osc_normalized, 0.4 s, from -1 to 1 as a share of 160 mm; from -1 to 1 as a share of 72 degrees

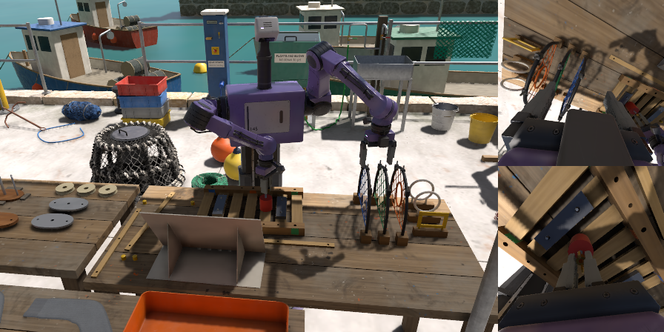R 257 -27 126, 1 -1 -100, 74 -67 1, 17. L 490 351 347, 0 0 -100, 0 -100 0, 94. Base. Camera 1752 -261 1033, -88 10 -46, 12 99 -2

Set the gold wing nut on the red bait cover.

[0.001, 0.000, -0.002, 0.000, 0.000, 0.000, 0.99, 0.000, 0.000, 0.000, 0.000, 0.000, 0.000, -1.00, 0.000, 0.000, 0.000]
